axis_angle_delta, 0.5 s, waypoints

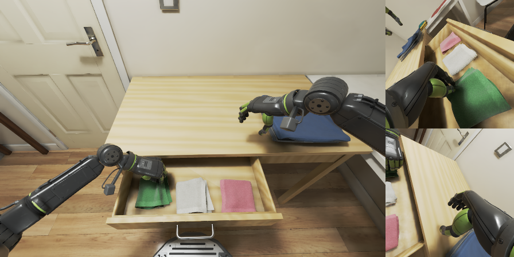R 465 -201 947, 11 1 -99, 71 70 8, 59, tips 15 10 124, 21 84 125, 4 84 125, -13 85 122, -27 87 109. L 361 135 734, 5 -12 -99, 1 99 -11, 0, tips 15 -39 126, 21 -54 126, 1 -51 127, -13 -47 122, -28 -49 110. Base. Head 0 49. Camera 100 0 1347, 66 0 -75, 0 -100 0

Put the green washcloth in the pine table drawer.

right position: 0.0 0.0 0.0; rotation: -0.29 -0.32 0.90 0.3; gripper: 5.9; thumb: 0.0 0.0 0.0; index: 0.0 0.0 0.0; middle: 0.0 0.0 0.0; ring: 0.0 0.0 0.0; little: 0.0 -0.1 0.0
left position: 0.1 1.0 1.8; rotation: -1.00 0.00 -0.03 15.9; thumb: 0.5 -4.1 -2.1; index: -0.2 2.3 -1.1; middle: 0.4 1.3 -0.7; ring: 0.0 0.0 0.0; little: 0.0 0.0 0.0
base: 0.0 0.0 0.0
head: -0.1 0.0
